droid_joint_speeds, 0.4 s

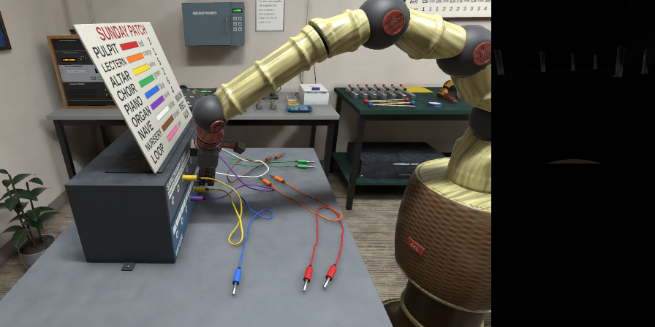R joints 10 42 21 59 -38 59 25, 760 -274 63, -2 -53 -85, -25 -82 52, 12. Torso joints 182. Base. Camera 894 553 494, -27 -87 -42, -95 30 -1

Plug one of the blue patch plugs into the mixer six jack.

[0.00, -0.01, 0.00, 0.01, -0.01, 0.00, 0.00, 0.79, 0.000, 0.000, 0.000, 0.000]
